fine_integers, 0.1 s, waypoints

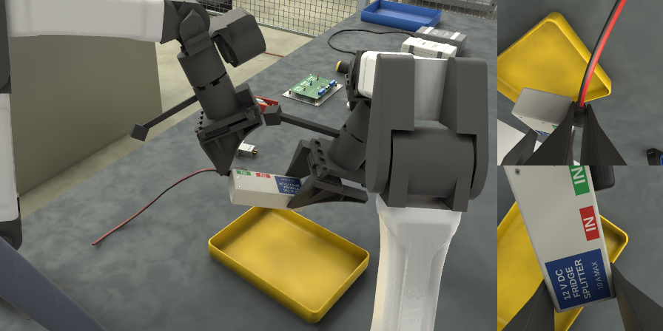R 364 -52 108, -12 39 -92, 83 54 12, 56. L 330 57 137, 11 -39 -91, 86 50 -11, 11. Camera -210 -280 590, 72 38 -58, 48 -88 1
36401,-5249,10824,-13167,-24904,-4182,5581,33006,5745,13678,13812,24578,-4229,1148

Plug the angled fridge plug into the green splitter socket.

36305,-5244,10903,-13160,-24902,-4196,5085,33046,5899,13654,13858,24539,-4211,174
